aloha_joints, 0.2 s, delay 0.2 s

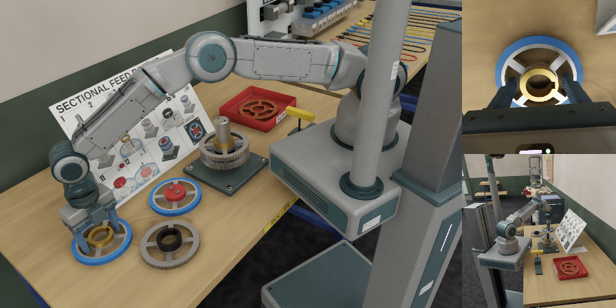R joints -68 70 19 54 -21 60 66, 226 661 18, 0 -1 -100, 33 -94 1, 75. Torso joints 564. Base. Camera -476 663 682, 71 -37 -59, -51 -86 -7
[-1.179, 1.223, 0.339, 0.937, -0.368, 1.042, 1.155, 0.68, 0.564, 0.000, 0.000, 0.000]

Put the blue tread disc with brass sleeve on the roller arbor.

[-1.180, 1.230, 0.337, 0.935, -0.368, 1.035, 1.156, 0.68, 0.564, 0.000, 0.000, 0.000]
